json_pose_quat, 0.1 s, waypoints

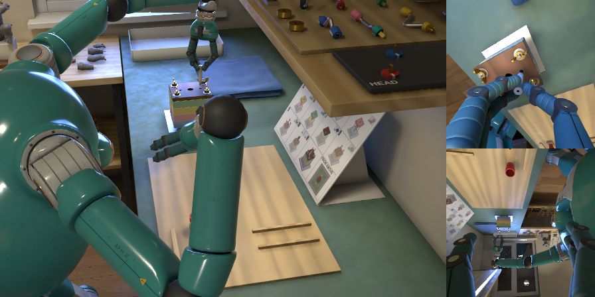R 302 -243 332, 8 76 -64, -100 10 -1, 126, tips 0 -75 146, 12 74 147, -12 74 147. L 592 420 195, -14 -7 -99, 71 -70 -5, 1, tips 0 10 146, 12 -7 146, -12 -9 147. Base. Camera -23 -1096 877, 35 78 -52, 91 -42 0
{"right": {"position": [0.302, -0.243, 0.332], "rotation": [0.315, -0.610, 0.670, 0.282], "gripper": 0.126, "thumb": [0.000, -0.075, 0.146], "index": [0.012, 0.074, 0.147], "middle": [-0.012, 0.074, 0.147]}, "left": {"position": [0.592, 0.420, 0.195], "rotation": [0.004, 0.919, 0.388, -0.076], "gripper": 0.001, "thumb": [0.000, 0.010, 0.146], "index": [0.012, -0.007, 0.146], "middle": [-0.012, -0.009, 0.147]}, "base": [0.000, 0.000, 0.000]}

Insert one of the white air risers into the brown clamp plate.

{"right": {"position": [0.303, -0.243, 0.332]}, "left": {"position": [0.592, 0.419, 0.190], "rotation": [0.004, 0.919, 0.386, -0.077], "gripper": 0.000, "thumb": [0.000, 0.007, 0.144], "index": [0.012, -0.006, 0.145], "middle": [-0.012, -0.004, 0.145]}}
